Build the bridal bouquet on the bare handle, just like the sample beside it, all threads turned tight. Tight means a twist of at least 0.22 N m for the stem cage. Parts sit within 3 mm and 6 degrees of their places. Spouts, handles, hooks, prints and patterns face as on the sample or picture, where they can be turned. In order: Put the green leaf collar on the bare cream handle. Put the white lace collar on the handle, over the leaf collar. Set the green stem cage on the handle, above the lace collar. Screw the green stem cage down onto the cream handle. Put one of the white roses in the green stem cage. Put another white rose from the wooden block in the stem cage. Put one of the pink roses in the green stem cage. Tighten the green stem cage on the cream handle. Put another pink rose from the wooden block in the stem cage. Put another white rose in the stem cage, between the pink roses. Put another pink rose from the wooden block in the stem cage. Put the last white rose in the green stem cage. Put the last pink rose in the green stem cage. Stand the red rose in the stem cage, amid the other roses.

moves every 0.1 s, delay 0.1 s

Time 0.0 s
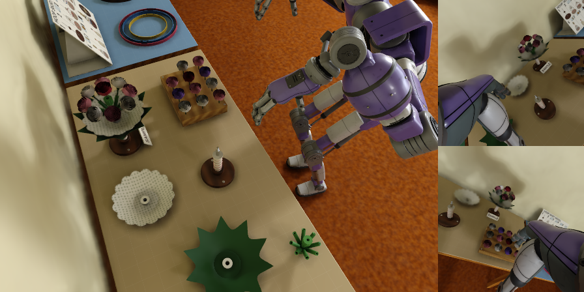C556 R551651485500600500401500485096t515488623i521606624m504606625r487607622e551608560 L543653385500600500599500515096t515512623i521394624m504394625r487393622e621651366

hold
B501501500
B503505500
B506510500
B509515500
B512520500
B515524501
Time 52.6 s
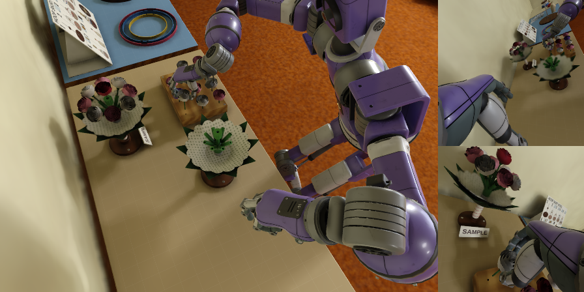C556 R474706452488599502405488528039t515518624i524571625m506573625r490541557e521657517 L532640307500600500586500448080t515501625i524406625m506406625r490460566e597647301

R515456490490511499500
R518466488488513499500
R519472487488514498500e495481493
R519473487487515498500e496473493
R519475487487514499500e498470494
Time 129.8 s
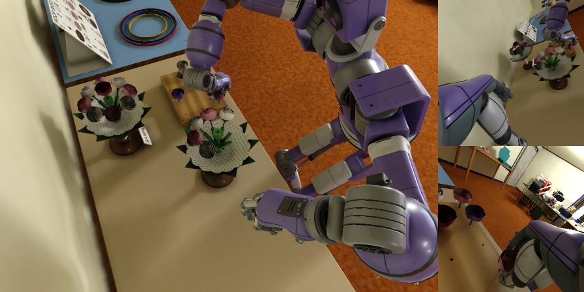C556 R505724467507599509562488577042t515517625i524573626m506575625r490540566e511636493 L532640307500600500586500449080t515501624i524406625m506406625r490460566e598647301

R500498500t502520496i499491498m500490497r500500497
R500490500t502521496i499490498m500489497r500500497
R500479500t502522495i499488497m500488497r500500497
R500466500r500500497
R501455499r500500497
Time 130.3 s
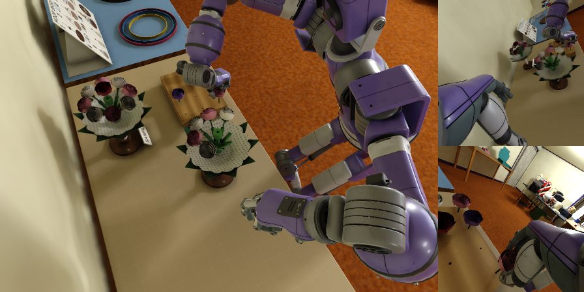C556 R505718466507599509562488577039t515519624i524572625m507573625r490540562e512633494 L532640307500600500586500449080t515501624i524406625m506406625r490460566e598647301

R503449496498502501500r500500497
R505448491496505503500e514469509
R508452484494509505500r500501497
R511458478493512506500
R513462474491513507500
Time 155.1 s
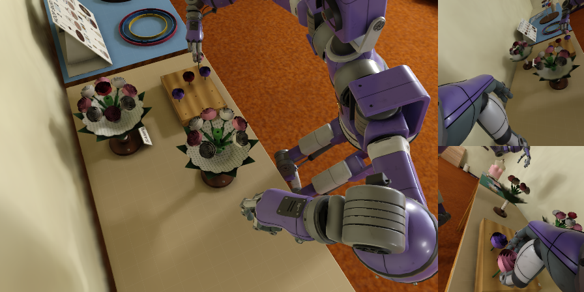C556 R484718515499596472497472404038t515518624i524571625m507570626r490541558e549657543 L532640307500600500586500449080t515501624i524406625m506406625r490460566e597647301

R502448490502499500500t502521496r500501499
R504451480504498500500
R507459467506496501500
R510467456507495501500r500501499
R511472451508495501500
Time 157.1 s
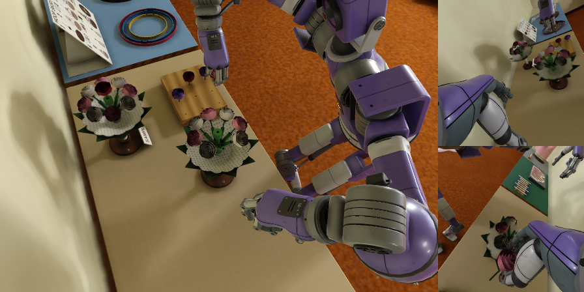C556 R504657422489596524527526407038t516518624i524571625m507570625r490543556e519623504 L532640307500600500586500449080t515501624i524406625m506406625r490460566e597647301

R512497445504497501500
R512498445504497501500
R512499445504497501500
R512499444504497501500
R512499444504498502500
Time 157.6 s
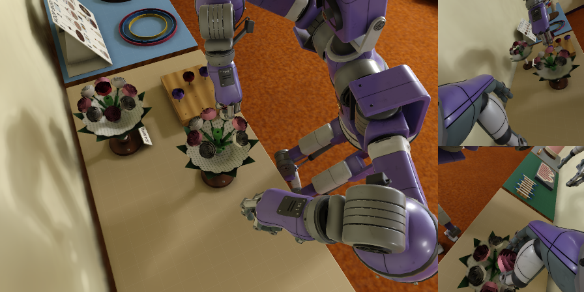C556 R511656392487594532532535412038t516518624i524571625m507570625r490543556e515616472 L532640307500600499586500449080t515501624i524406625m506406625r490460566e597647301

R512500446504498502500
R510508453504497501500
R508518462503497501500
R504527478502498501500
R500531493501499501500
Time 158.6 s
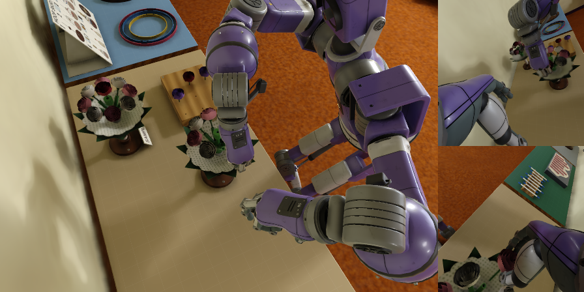C556 R516672367482590539536543417038t516518624i524571625m507570625r490543556e521622440 L532640307500600500586500449080t515501624i524406625m506406625r490460566e597647301

hold
R498504504500501500500t501522495m499489497
R496508508500501499500
R495510509500501499500
R496509508
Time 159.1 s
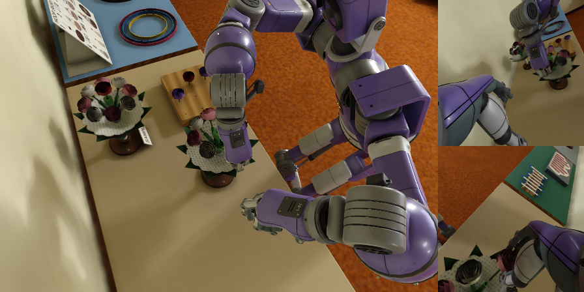C556 R515674369483590539535543417038t515518624i524571625m506570626r490543556e520623441 L532640307500600500586500449080t515501624i524406625m506406625r490460566e597647301

R497508506
R498507506
R497508507
R496510508
R495512510
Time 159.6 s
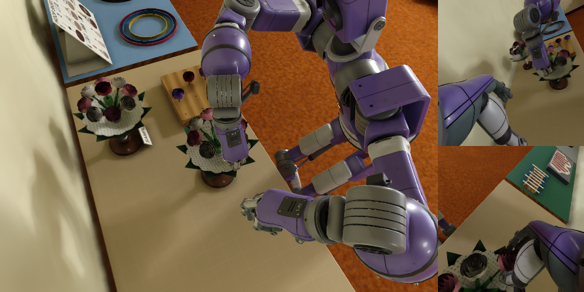C556 R513679373484591539535542417037t515518624i524572625m506570626r490543556e518625445 L532640307500600500586500449080t515501624i524406625m506406625r490460566e597647301

R495512511
R495512511
R496510510
R497507507
Rt501520496i498488498
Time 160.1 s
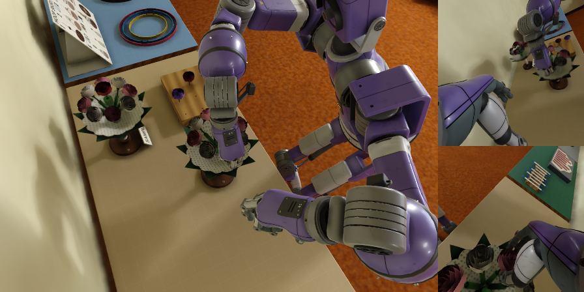C556 R512684377484591539535542416037t515519624i524572625m506570626r490543556e515627450 L532640307500600500586500449080t515501624i524406625m506406625r490460566e597647301

hold
hold
R497503504
hold
R497503504
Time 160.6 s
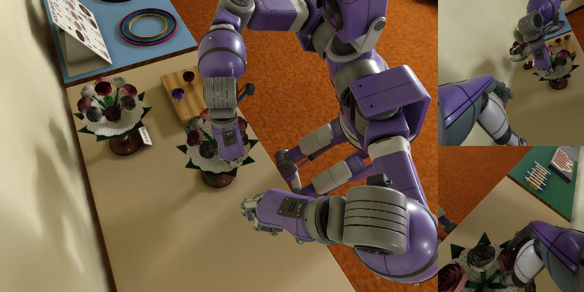C556 R511684377484591539535542416037t515519624i523572626m506570626r490543556e515628450 L532640307500600500586500449080t515501624i524406625m506406625r490460566e597647301

hold
hold
R499500501500500500500
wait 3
R500500500500500500500t500521496i499488497m501488497
hold
hold
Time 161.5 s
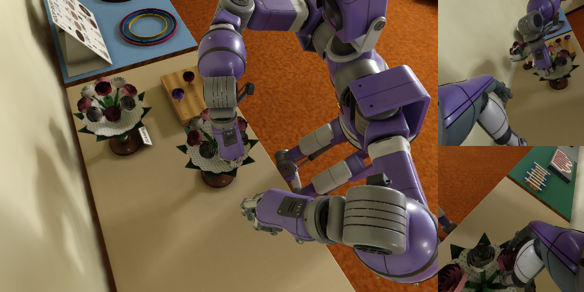C556 R512684377484591538536541416038t515518624i523572626m506570626r490543556e515628451 L532640307500600500586500449080t515501624i524406625m506406625r490460566e597647301

hold
R500500500
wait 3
Rt501518496i499492498m499491497
Rt500507499i500497499m500497499
Rt500499500i500501500m500501500
Rt500499500i500501500
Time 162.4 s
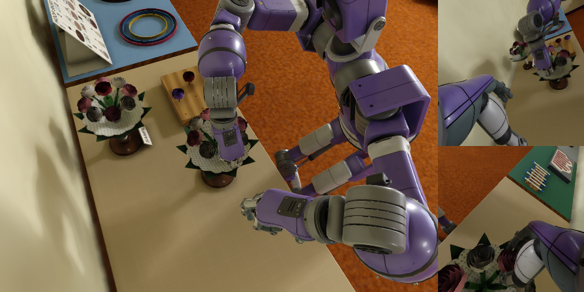C556 R512684377484591538536542416038t514518624i523572625m507570626r490543556e515628450 L532640307500600500586500449080t515501624i524406625m506406625r490460566e597647301

Rt500498500i500502500m500501500
Rt500498500i500502500m500502500
Rt500495500i500505500m500506500r500500501
Rt501491500i500510500m500514499r500499505
Rt501490500i500512500m500514499r500497506
Rt501495500r500498507
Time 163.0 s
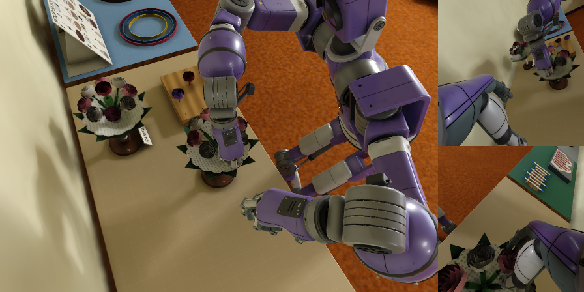C556 R512684377484591538536542416052t514511624i524578625m507579626r490542557e515628450 L532640307500600500586500449080t515501624i524406625m506406625r490460566e597647301

Rm499503500r500499505
Rr500500504
hold
hold
hold
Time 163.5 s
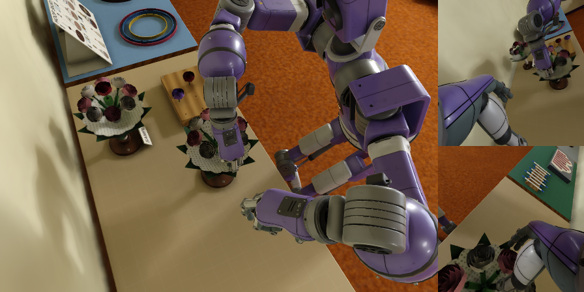C556 R512684377484591538536542416066t515506624i524587625m506588626r490540566e515628450 L532640307500600500586500449080t515501624i524406625m506406625r490460566e597647301

hold
R500499500
R501494496501500500500
R502487494
R501474500499501500500
R498462511495503499500
R492462528492504498500
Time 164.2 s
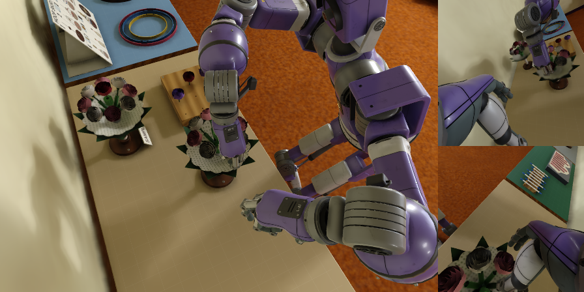C556 R512676376484591538535541416066t515506624i524587625m506588626r490540566e516625449 L532640307500600500586500449080t515501624i524406625m506406625r490460566e597647301

R487472542491504498500
R484487551491504498500
R483500553491504497500
R483506554492504497500
R483506553492504498500
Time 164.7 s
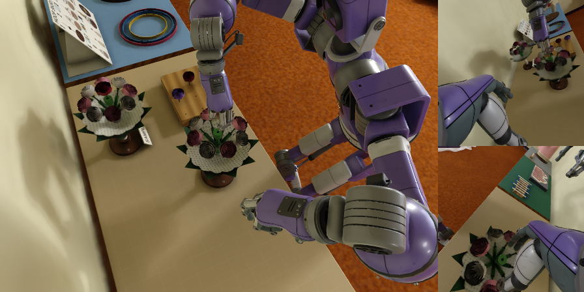C556 R505667400490597522529524407066t515506624i524587625m506588626r490540566e512623479 L532640307500600500586500449080t515501624i524406625m506406625r490460566e597647301

R482507554492504498500
R483508554492504498500
R484510553492504498500
R483512553492504498500
R483514551492503497500
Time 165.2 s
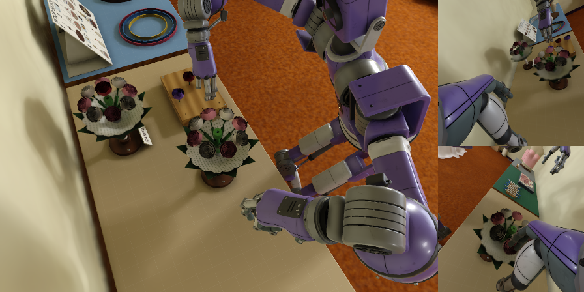C556 R496672428495600507522508403066t515506624i524587625m506588626r490540566e518634511 L532640307500600500586500449080t515501624i524406625m506406625r490460566e597647301

R483518551492504497500
R484520550493504498500e526517534
R484522550493504498500e527515530
R484525549493503498500
R485526548493503499500
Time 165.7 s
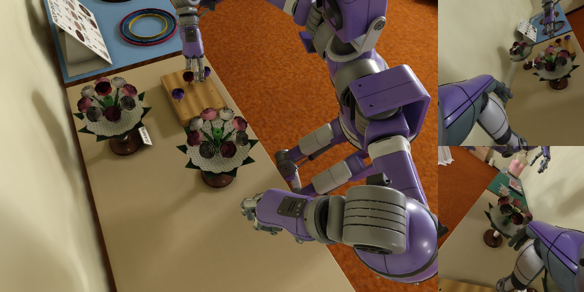C556 R486684458499600490515491402066t515506624i524587625m506588626r490540566e534647533 L532640307500600500586500449080t515501624i524406625m506406625r490460566e598647301

R485527547493503499500
R485527548492504498500
R485526548492504498500
R485526546493503499500
R487531540495503499500
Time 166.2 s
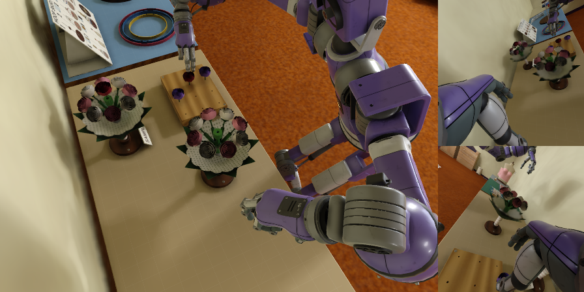C556 R478698483501597476508476403066t515506624i524587625m506588626r490540566e541654539 L532640307500600500586500449080t515501624i524406625m506406625r490460566e598647301

R490534530496502499500
R494530517498501499500
R498523506
R500512500
hold
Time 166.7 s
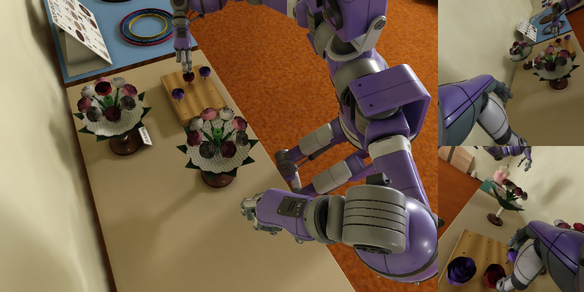C556 R475711491502596472506472404066t515506624i524587625m506587626r490540566e540659537 L532640307500600500586500449080t515501624i524406625m506406625r490460566e598647301

R500500500
hold
R500501500t500502500i500498500m500498500
R500507500t500505500i500495500m500495500
R499514500i500495500
R499520500t500505500i500495500m500495500
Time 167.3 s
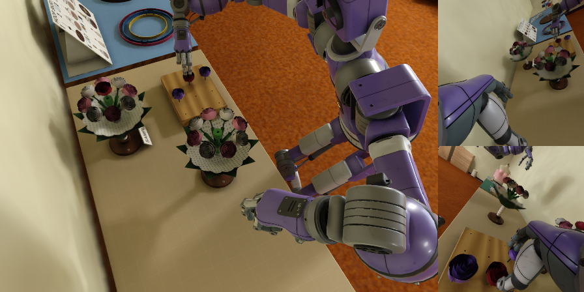C556 R475714491501596472506472404060t515509624i524584625m506584626r490540566e540660537 L532640307500600500586500449080t515501624i524406625m506406625r490460566e598647301

R500523500t500504500i500495500m500495500
R500521499t500504500i500495500m500494500e497505497
R500517499t500504500i500495500m500494500e497503497
R500508500t500504500i500495500m500494500
R500503501t500504500i500495500m500494500
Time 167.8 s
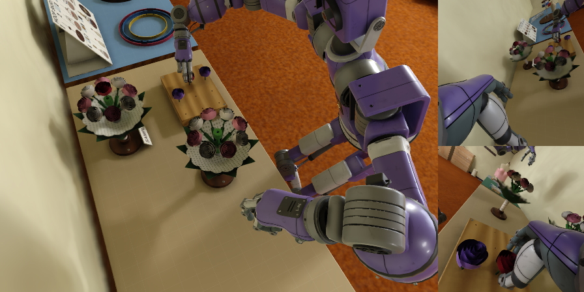C556 R475724491502596472506472404046t515515624i524576625m506576626r490540566e538663535 L532640307500600500586500449080t515501624i524406625m506406625r490460566e597647301

Rt500504500i500495500m500494500
R500500500t500499500i500499500m500497500
Rt500507499i500497499m500496498
Rt501516497i499493498m500493497r500500497
R500499500t501524495i499490498m500491496
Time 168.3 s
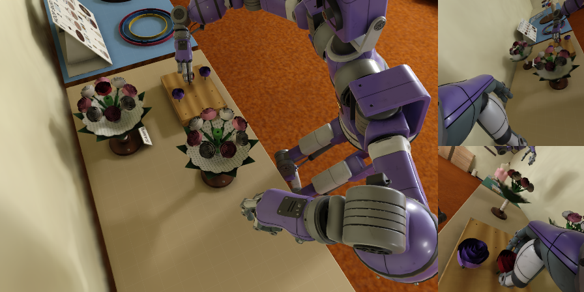C556 R475724491502596472506472404040t515517624i524573625m506571625r490540565e538663535 L532640307500600500586500449080t515501624i524406625m506406625r490460566e598647301

R500491500t501522495m500491497r500500497
R500481500t501522495i499489498m500489497r500500497
R500467500
R500455500r500500497
R502450495
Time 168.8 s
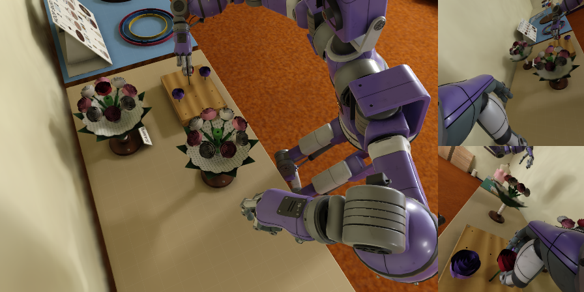C556 R475713491501596472506472404038t515518624i524572625m506571625r490540561e539660536 L532640307500600500586500449080t515501624i524406625m506406625r490460566e598647301

R504450488499498500500r500501497
R507454478499497500500
R509460468500496500500
R511466462500495500500r500501498
R512467459500494500500
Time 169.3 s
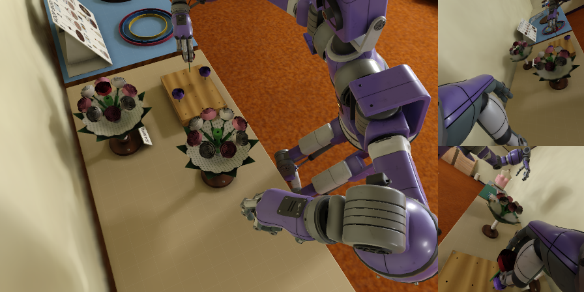C556 R478689480502596472510472405038t515518624i524572625m506571625r490541557e541653538 L532640307500600500586500449080t515501624i524406625m506406625r490460566e598647301

R512467459500495500500e489489492
R512468459499495500500e487488490
R512467458499494500500e486488488
R512469459500495499500e482488484
R512468458500495499500e483487483
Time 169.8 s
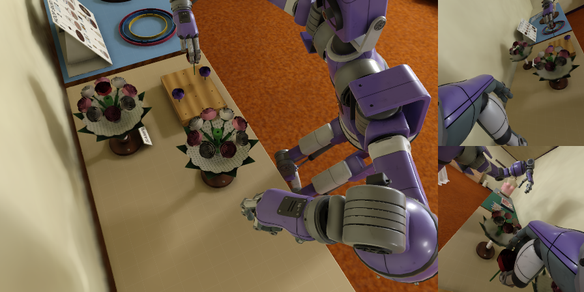C556 R485671458505596473520472406038t515518624i524572625m506571625r490542556e535647534 L532640307500600500586500449080t515501624i524406625m506406625r490460566e598647301

R512469459499495500500
R513470457499495500500t503522496r500501500
R513474455499495500500
R513479453500495500500
R514483452500496500500
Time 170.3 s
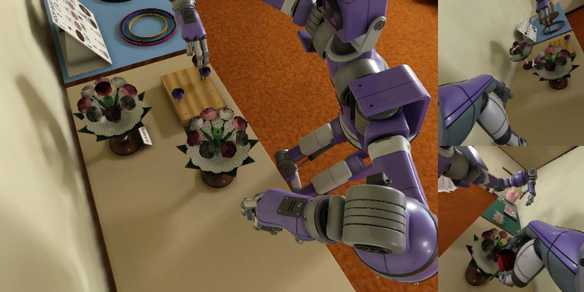C556 R493655432508596474530472409038t516518624i524572625m506571625r490543556e523638519 L532640307500600500586500449080t515501624i524406625m506406625r490460566e597647301

R514488450499496500500
R514493450499497500500
R515495448500497500500
R515498450500497500500
R513506456499497500500
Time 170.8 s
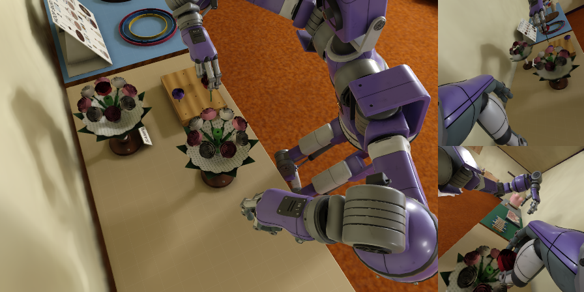C556 R501651404510596475536472411038t516518624i524572625m506571625r490543556e514633500 L532640307500600500586500449080t515501624i524406625m506406625r490460566e597647301

R511515463
R506519478499499500500e496504488
R502518492t501522495m500490497
R500511500
R500505501
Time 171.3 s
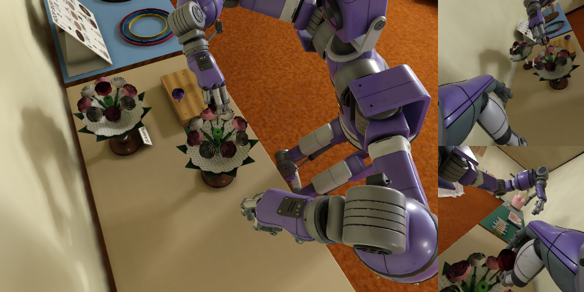C556 R504659394511596474538472412038t516518624i524572625m506571625r490543556e512635494 L532640307500600500586500449080t515501624i524406625m506406625r490460566e598647301

R500501500500499501500
hold
R500500500500500500500
hold
R499505501500500499500
R499511501501500498500
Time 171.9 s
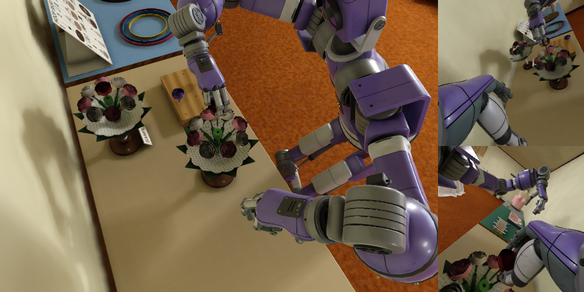C556 R504659394511596474538472412038t516518624i524572625m506571625r490543556e512635494 L532640307500600500586500449080t515501624i524406625m506406625r490460566e598647301

R499513500
R500511500
R500510500
R500511500
R500512500
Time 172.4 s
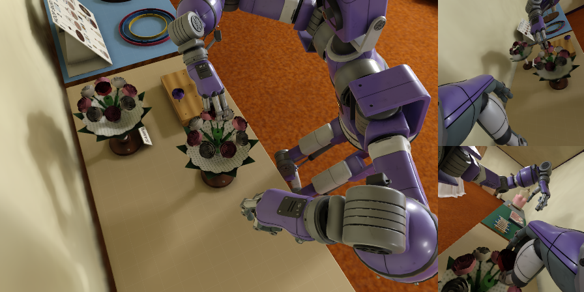C556 R504665394512596475538472412038t516518624i524572625m506571625r490543556e511638494 L532640307500600500586500449080t515501624i524406625m506406625r490460566e598647301

R500514500
R499516500
R499518500
R500517500
R500515501
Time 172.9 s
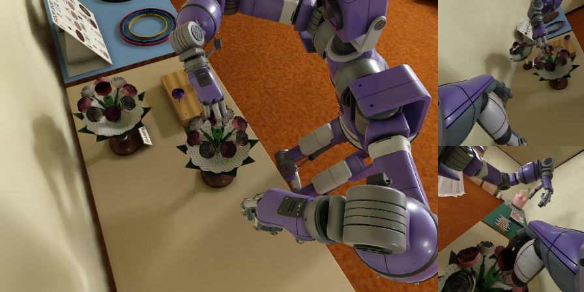C556 R504672394512596474538471412038t516519624i524572625m506571625r490543556e511643495 L532640307500600500586500449080t515501624i524406625m506406625r490460566e598647301

R500510501
hold
hold
R499500500500500500500
hold
hold
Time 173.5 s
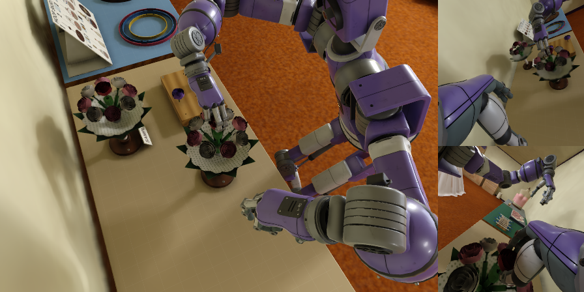C556 R504674394512596474538471412038t516519624i524573625m506571625r490543556e511644495 L532640307500600500586500449080t515501624i524406625m506406625r490460566e598647301

hold
R500500500
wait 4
Rt500512498i499494499m500494499
Rt500501500i500499500m500499500
Rt500499500i500501500m500501500
Rt500499500i500501500m500501500
Rt500499500i500502500m500502500
Rt500498500i500502500m500502500
Rt500492500i500508500m500510500r500499503
Rt499489500i500512500m500513500r500498506
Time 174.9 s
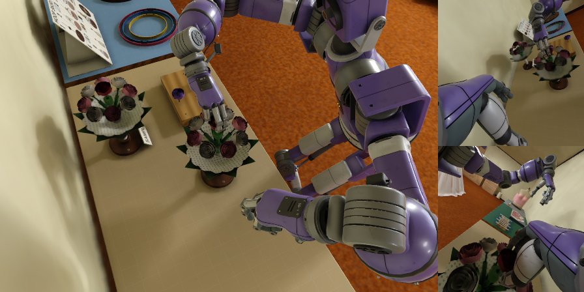C556 R504674394512596474538471412044t516516624i524576625m506574626r490543556e511644495 L532640307500600500586500449080t515501624i524406625m506406625r490460566e598647301

Rt499492500r500497507
Rr500499506
Rr500499504
Ri499500500
Rr500500502
